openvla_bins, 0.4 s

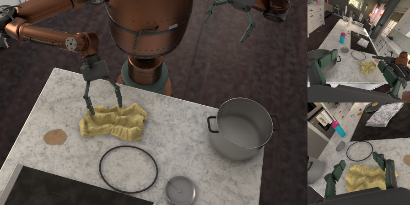R -188 20 1287, 26 95 14, -96 26 2, 101. L 256 -260 1196, -49 86 -12, -87 -49 6, 138. Camera 1317, 6 -50 -86

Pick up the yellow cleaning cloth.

135 134 192 157 86 129 186 128 128 128 128 128 128 255
